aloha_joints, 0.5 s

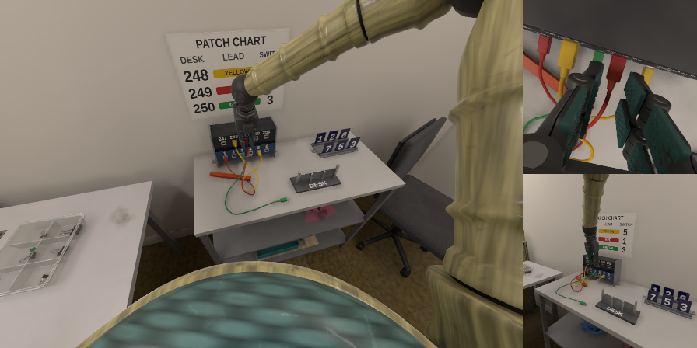R joints 132 6 48 101 -59 -48 52, 723 125 163, 20 7 -98, 34 -94 0, 25. Torso joints 563. Camera 131 8 611, 68 6 -73, 10 -100 0
[2.297, 0.110, 0.842, 1.759, -1.028, -0.836, 0.904, 0.22, 0.563]

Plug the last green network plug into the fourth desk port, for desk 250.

[2.497, 0.134, 0.738, 2.021, -1.081, -0.631, 1.356, 0.34, 0.563]
